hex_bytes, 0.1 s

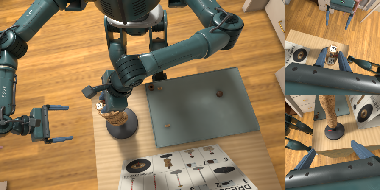R -355 715 147, 68 71 18, 25 0 -97, 110. L -174 581 179, -53 84 -12, -22 0 98, 35. Base. Camera 900, -8 94 33, 100 9 0

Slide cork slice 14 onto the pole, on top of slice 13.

8008008008008008000007C980385A800800800BCB800800800
